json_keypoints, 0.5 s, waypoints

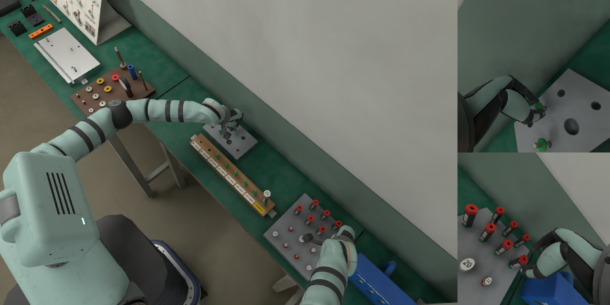R 600 -403 902, 0 0 -100, 100 0 0, 19, tips 13 17 104, 13 61 105, 5 37 63. L 683 106 842, 0 0 -100, -100 1 0, 6, tips 12 -25 104, 13 -51 105, 6 -37 62. Base. Camera 245 -326 1836, 31 33 -89, 72 -69 0
{"right": {"points": [600.7, -403.7, 1022.3, 580.9, -403.5, 902.4, 620.0, -403.5, 902.3], "thumb": [12.8, 17.2, 104.1], "index": [13.0, 61.2, 104.9], "middle": [5.3, 36.5, 62.9]}, "left": {"points": [682.8, 106.4, 961.5, 669.4, 106.6, 841.6, 695.7, 106.4, 841.5], "thumb": [12.5, -25.2, 104.1], "index": [13.0, -51.3, 105.4], "middle": [5.7, -36.9, 62.4]}, "base": [0.0, 0.0, 0.000]}

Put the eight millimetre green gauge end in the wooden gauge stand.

{"right": {"points": [600.8, -403.5, 1022.2, 581.1, -403.4, 902.2, 620.2, -403.4, 902.2], "thumb": [13.0, 17.0, 104.1], "index": [12.9, 61.6, 105.0], "middle": [5.5, 36.6, 62.9]}, "left": {"points": [682.9, 106.3, 961.5, 672.6, 106.5, 841.5, 692.6, 106.4, 841.5], "thumb": [13.6, -35.1, 101.3], "index": [15.1, -40.6, 101.6], "middle": [5.7, -36.9, 59.9]}, "base": [-0.1, 0.2, 0.000]}
